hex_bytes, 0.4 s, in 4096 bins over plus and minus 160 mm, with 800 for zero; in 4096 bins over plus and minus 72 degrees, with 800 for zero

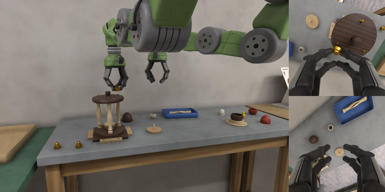R 64 107 948, -1 100 -1, 95 0 -31, 32, tips 19 -24 146, 18 24 146, -18 24 146, -18 -23 146. L -133 129 863, 0 100 1, -89 0 -45, 18, tips 18 16 147, 18 -18 147, -18 -7 143, -18 6 143. Base. Camera 334, 0 20 98, 100 1 0

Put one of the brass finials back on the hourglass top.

7FA8017FD800800800BE680080080080080080080080080080080080086C81E8B7800800800FAA800800800800800800800800800800800800800800800
